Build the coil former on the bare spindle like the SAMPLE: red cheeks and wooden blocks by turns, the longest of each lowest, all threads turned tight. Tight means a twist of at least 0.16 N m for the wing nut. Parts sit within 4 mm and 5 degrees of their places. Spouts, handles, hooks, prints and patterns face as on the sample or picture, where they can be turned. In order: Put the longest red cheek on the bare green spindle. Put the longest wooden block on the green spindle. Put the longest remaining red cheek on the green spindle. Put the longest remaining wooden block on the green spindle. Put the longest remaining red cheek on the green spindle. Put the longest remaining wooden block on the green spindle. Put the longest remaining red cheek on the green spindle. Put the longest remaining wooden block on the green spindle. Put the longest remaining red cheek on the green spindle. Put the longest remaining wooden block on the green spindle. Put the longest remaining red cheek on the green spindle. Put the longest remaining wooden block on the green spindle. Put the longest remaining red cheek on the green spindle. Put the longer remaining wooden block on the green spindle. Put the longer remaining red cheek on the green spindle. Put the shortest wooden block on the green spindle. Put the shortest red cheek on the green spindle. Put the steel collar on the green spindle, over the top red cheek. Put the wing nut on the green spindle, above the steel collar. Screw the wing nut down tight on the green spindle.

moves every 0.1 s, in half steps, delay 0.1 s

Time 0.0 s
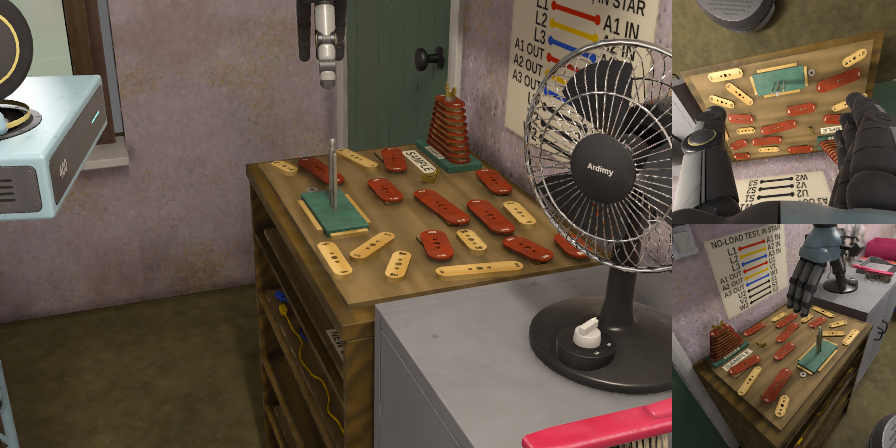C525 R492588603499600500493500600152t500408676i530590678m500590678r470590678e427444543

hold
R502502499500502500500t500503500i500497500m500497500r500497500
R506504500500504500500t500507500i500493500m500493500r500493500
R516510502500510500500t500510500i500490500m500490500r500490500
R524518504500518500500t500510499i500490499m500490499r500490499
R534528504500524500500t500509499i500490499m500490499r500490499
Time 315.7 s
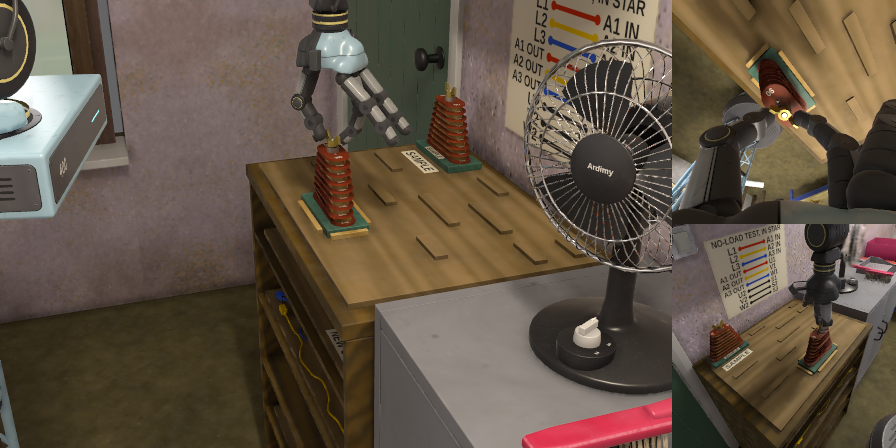C525 R495617599499600499592500460028t500473676i530623658m500524678r470624657e421461577

R500466500500490500500t500488500m500513500
R500454498t500489500m500512500
R500438500t500489500m500511500e470474478
R500426498t500490500m500510500e466470473
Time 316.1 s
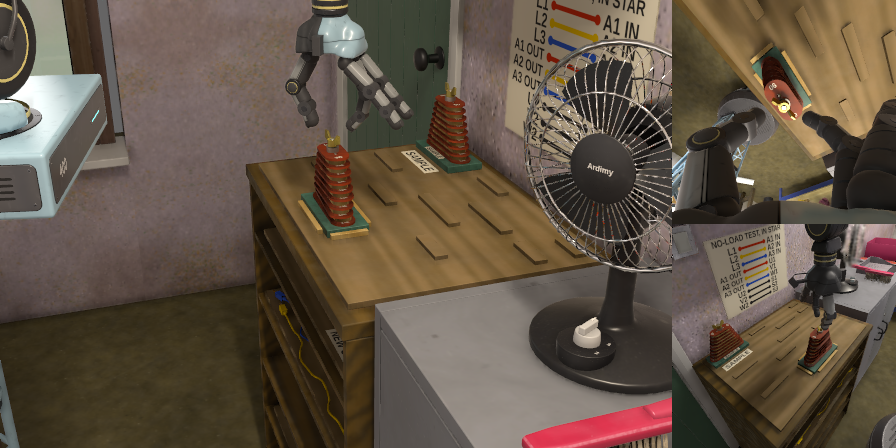C525 R495610599499600499593500464053t500461676i530623658m500537678r470624657e419458574

R500420500e467468469
R500420500e471468468
R500428500e474474471
R500440498e480480474
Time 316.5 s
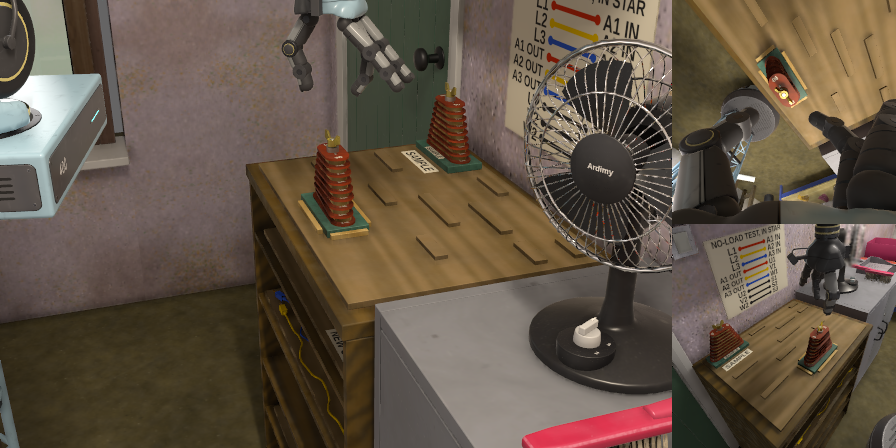C525 R495594599500600500593500464069t500453676i530623658m500545678r470624657e412451568

R500456500e486486480
R502470500e491490487
R500484500e497496495
hold
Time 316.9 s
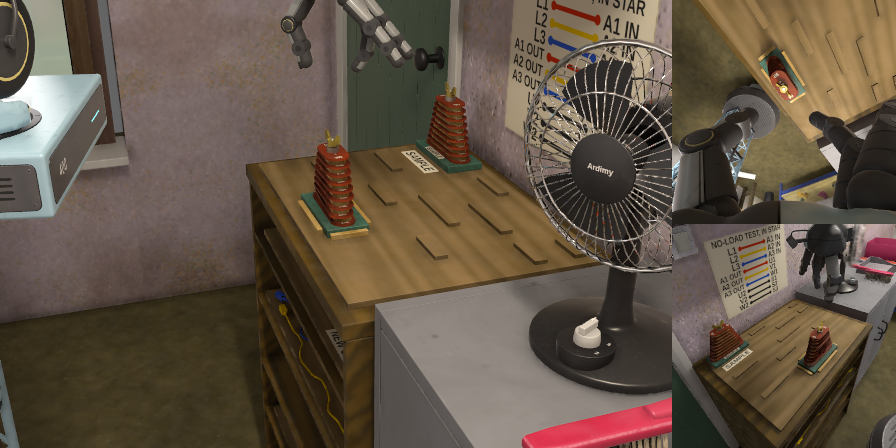C525 R495585599499600499593500464069t500453676i530623658m500545678r470624657e408447563

hold
hold
hold
hold
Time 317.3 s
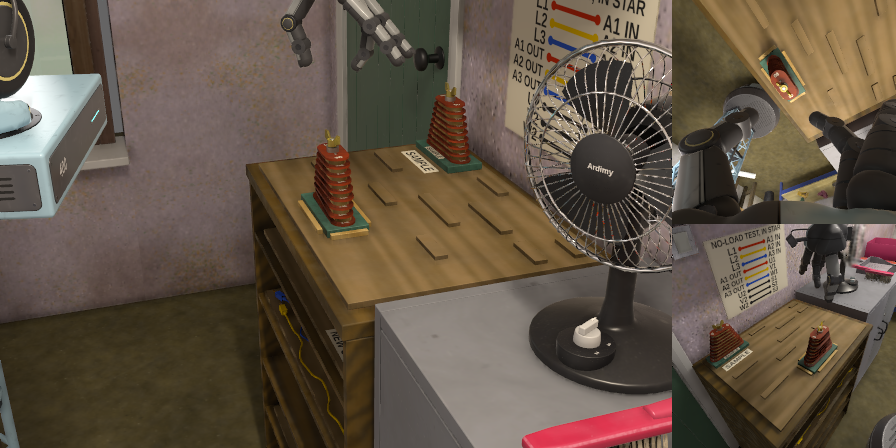C525 R495585599499600499593500464069t500453676i530623658m500545678r470624657e408447563

hold
hold
hold
hold
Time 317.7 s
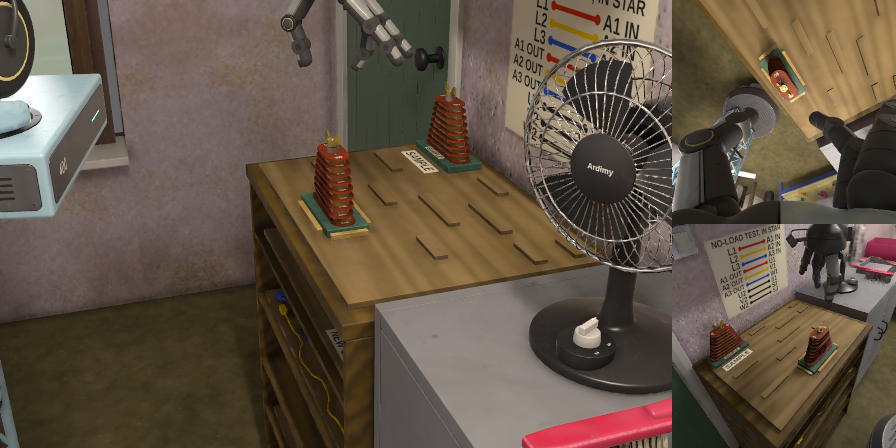C525 R495585599499600499593500464069t500453676i530623658m500545678r470624657e408448563

done
